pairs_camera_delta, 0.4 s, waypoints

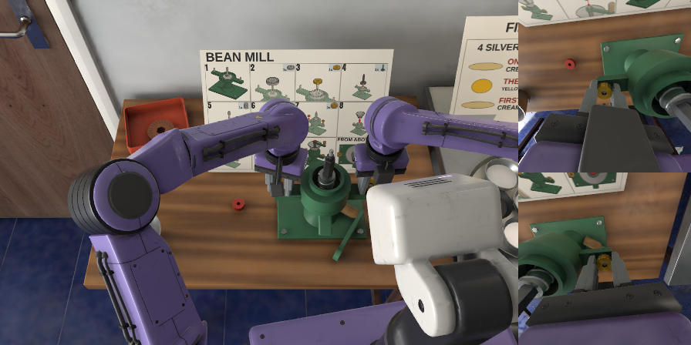R 235 27 983, 2 55 84, 100 -7 2, 27. L 45 29 989, 2 54 84, 95 24 -18, 27. Base. Camera 979, -3 -54 -84

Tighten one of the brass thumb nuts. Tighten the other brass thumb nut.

R: position x=+0 y=+1 z=+0 rotation rx=+1.9 ry=+35.5 rz=+53.1 grip=-27 | L: position x=-1 y=+0 z=+0 rotation rx=+1.4 ry=+35.0 rz=+53.4 grip=-27 | base forward=+0 left=+0 turn_left=+0.0
